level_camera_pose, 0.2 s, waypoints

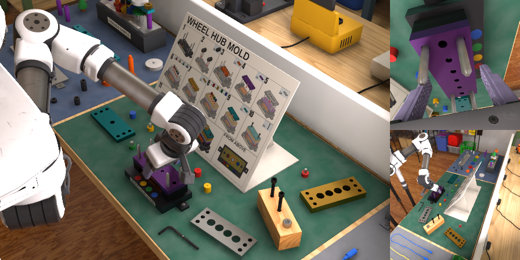R -81 912 965, -28 88 38, -80 0 -60, 71. Base. Camera 1861, 0 64 77, 100 0 0
R480728491472588538420500440071 B500500500

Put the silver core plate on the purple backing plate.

R480721491472589536420500439074
